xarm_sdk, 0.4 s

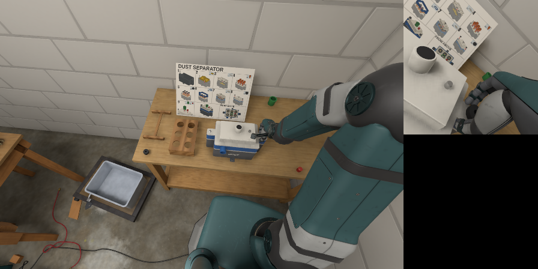R 488 79 152, 1 0 -100, 99 14 1, 33, tips 17 25 124, 21 70 125, 6 77 126. Base. Head 21 58. Camera 4 201 825, 49 18 -85, 35 -94 0
arm.set_servo_cartesian([487.9, 79.5, 151.5, 179.6, 0.1, 98.2])
arm.set_gripper_position(296)
arm.move_thumb(17.4, 25.0, 124.0)
arm.move_index(20.8, 70.4, 125.2)
arm.move_middle(5.8, 76.5, 126.4)
base.move(0.0, 0.0, 0.0)
head.move(20.6, 58.3)

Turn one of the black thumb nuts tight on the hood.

arm.set_servo_cartesian([502.0, 44.6, 151.1, 180.1, 0.2, 94.2])
arm.set_gripper_position(271)
arm.move_thumb(15.8, 23.3, 124.0)
arm.move_index(21.3, 69.1, 125.0)
arm.move_middle(4.2, 68.6, 124.4)
base.move(0.0, 0.0, -0.1)
